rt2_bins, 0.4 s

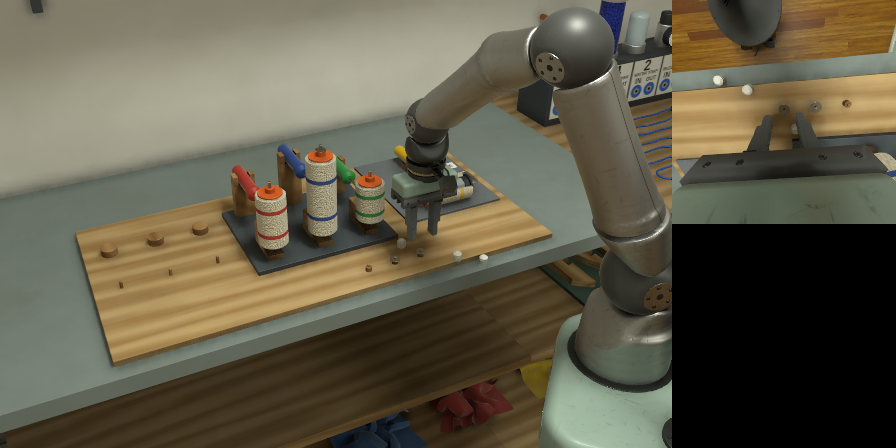R 410 -143 69, 0 0 -100, 71 71 0, 34. Base. Camera 144 996 825, 30 -79 -54, -94 -35 -1

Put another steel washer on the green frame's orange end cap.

0 128 128 123 128 128 128 176 128 128 128
